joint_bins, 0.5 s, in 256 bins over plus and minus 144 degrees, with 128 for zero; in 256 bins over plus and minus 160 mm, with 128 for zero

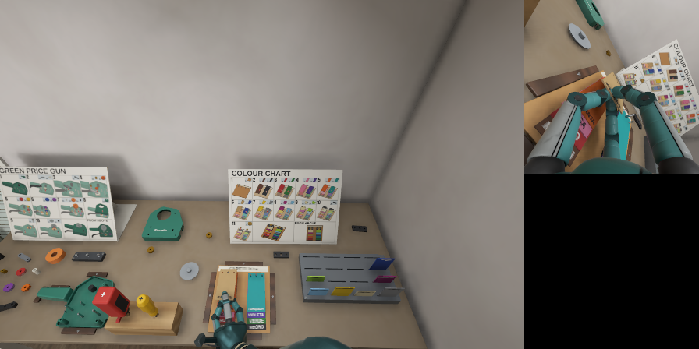R joints 74 -21 93 70 -69 -26, 332 -227 56, 77 -61 -18, -50 -75 43, 0, tips 0 -6 151, 8 4 152, -5 3 151. Torso joints 801. Base. Head -55 43. Camera 78 -68 841, 42 -60 -68, -82 -58 0

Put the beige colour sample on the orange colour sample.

127 129 128 125 129 131 81 128 128 128 128 128 128 128 128 128 128 128 128 128 128 128
